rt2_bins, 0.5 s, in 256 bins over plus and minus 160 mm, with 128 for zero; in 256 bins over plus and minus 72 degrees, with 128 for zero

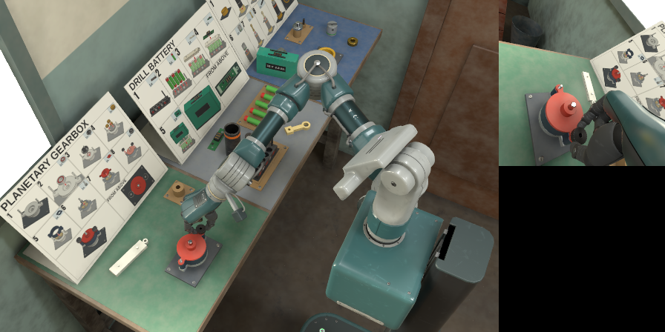R 477 41 89, 1 0 -100, 71 70 0, 11, tips 14 29 124, 15 63 125, 6 45 63, -10 43 56, -22 42 51. Base. Camera 39 548 1265, 29 -51 -81, -88 -47 -2

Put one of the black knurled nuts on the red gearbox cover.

0 130 128 128 129 128 34 255 128 128 128 128 128 128 128 128 128 128 128 128 128 128 128 128 128 128
